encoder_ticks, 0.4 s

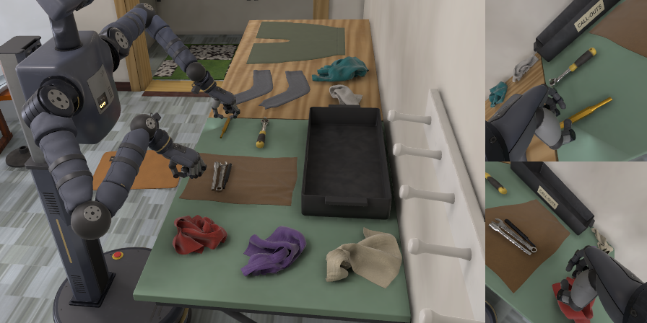R joints 41 44 -60 141 27 -96 64, 396 -120 123, 0 0 -100, 98 18 0, 9, tips 17 30 106, 18 64 108, 7 44 74, -10 40 66, -21 39 60. L joints 27 92 -64 121 29 -33 66, 407 407 33, 1 0 -100, -100 -1 -1, 12, tips 17 -28 106, 17 -66 108, 6 -43 74, -10 -40 66, -22 -39 59. Torso joints 703. Base. Camera 801 -1345 1019, -16 82 -55, 99 15 -6
2509,2552,1370,3652,2353,960,2778,9,17,30,106,18,64,108,7,44,74,-10,40,66,-21,39,60,2353,3093,1314,3424,2375,1678,2803,12,17,-28,106,17,-66,108,6,-43,74,-10,-40,66,-22,-39,59,703,0,0,2048

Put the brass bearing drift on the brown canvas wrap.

2509,2551,1370,3652,2353,959,2778,9,17,30,107,17,63,108,7,44,73,-10,40,66,-21,39,60,2350,3095,1312,3417,2374,1691,2799,12,17,-28,106,17,-66,108,6,-44,73,-10,-40,66,-22,-39,59,703,0,0,2048
